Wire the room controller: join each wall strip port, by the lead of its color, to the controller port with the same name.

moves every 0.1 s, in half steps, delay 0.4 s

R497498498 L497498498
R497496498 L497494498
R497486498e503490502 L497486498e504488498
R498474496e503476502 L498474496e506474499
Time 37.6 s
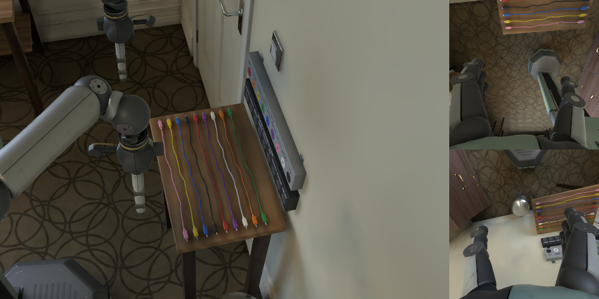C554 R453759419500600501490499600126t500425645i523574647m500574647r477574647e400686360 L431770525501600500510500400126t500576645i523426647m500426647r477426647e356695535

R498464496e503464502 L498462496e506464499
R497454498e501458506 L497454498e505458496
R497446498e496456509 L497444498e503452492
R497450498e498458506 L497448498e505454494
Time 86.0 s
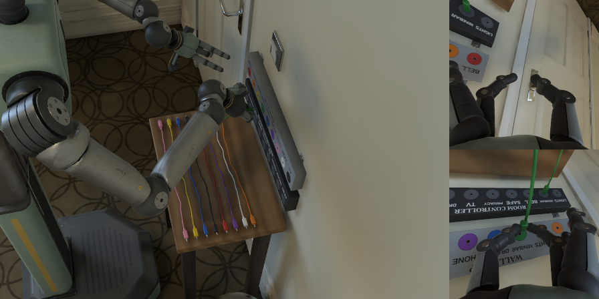C554 R522828526548578540454484587007t500486644i523577646m500511646r477577645e455789424 L487818582557568546430512570022t500520645i523398629m500480647r477398629e383768608

R522498503500502502500
R520496503500504502500
R516496502
R514498502
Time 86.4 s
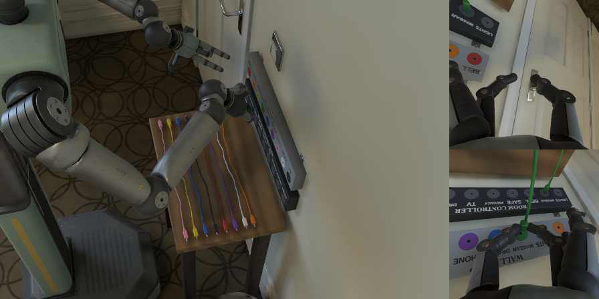C554 R523828526549578540454484588007t500486644i523577646m500511646r477577645e455789424 L487817582557568546430512570022t500520645i523398629m500480647r477398629e383768608

R514498502
R515498500
R518496501t500518491i500501499m500473485r500501500
R522498503t500521490m500468482
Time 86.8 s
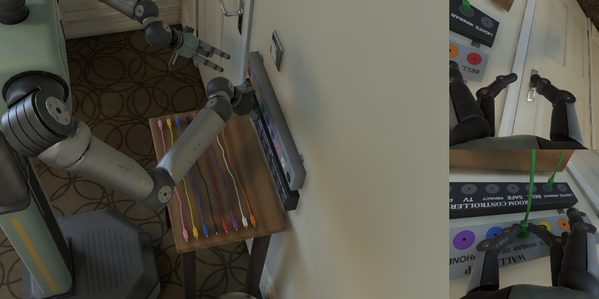C554 R528828527548579538456484588007t500486644i523577646m500511646r477577645e457787427 L487818582557568546430512570022t500520645i523398629m500480647r477398629e383768608

R521500505t500523487m500464477
R522498503502500499500t500525486m500460473
R518498502t500528484m500457468
Rt500529483m500455466
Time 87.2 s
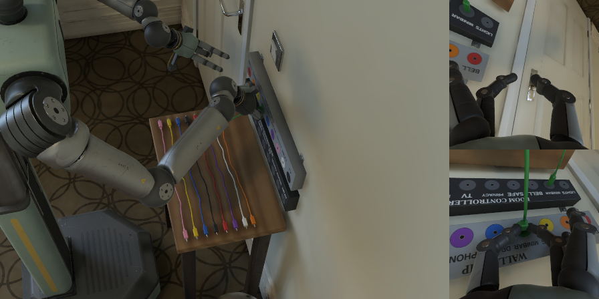C554 R530827528548579538456484588006t500487643i523577646m500511646r477577645e458786429 L486817582557568546430512570022t500520645i523398629m500480647r477398629e383768608

hold
Ri500499500
hold
R512496501
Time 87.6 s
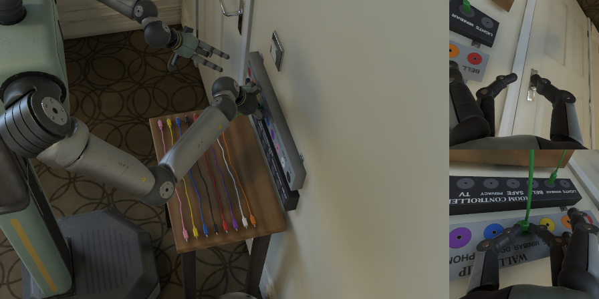C554 R531828528548579539456484588006t500488643i523578645m500511646r477578645e459785429 L486817582557568546430512570022t500520645i523398629m500480647r477398629e383768608

R508496500
R502496499 L500498498
R499496498
R497496497
R493498496t500522488m500463476
Rt500508497m500486494
